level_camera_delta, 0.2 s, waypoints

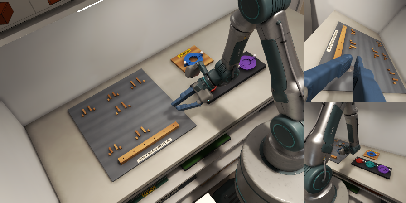R -9 972 734, -84 49 -25, -40 -22 89, 9. Base. Camera 1074, -9 78 61, 99 11 0

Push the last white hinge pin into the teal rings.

R555501547500505500497 B500500500
